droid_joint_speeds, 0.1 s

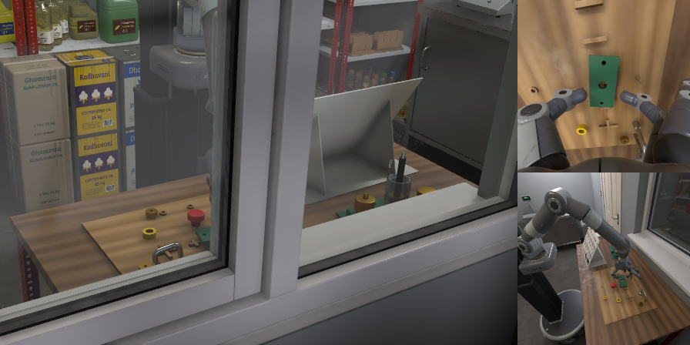R joints 27 49 6 87 -20 52 -22, 633 -239 883, 0 0 -100, 98 -18 0, 55, tips 0 -40 164, 30 125 157, 0 38 165, -30 125 157. Torso joints 802. Base. Camera 1800 -945 1641, -75 51 -43, 54 84 6

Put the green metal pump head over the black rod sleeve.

[-0.01, 0.13, -0.01, -0.04, 0.02, -0.10, 0.04, 0.64, 0.000, 0.000, 0.000, 0.000, 0.000, 0.000, 0.000, 0.000, 0.000, 0.000, 0.000, 0.000, 0.001, 0.000, 0.000, 0.00]
